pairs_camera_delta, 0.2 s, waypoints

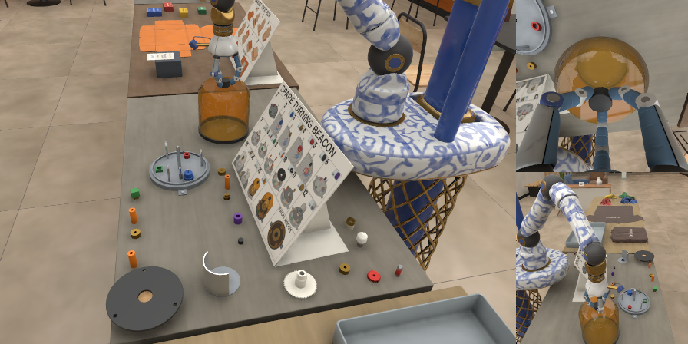R -111 -295 1264, -4 80 59, 46 -51 73, 28, tips 0 -22 146, 16 10 146, -21 12 146. Base. Camera 722, 4 -80 -60

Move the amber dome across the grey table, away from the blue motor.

position x=+0 y=+0 z=+0 grip=-15 thumb thumb_x=+0 thumb_y=+31 thumb_z=-19 index index_x=-35 index_y=-20 index_z=-29 middle middle_x=+38 middle_y=-26 middle_z=-31 | base forward=+0 left=+0 turn_left=+0.0
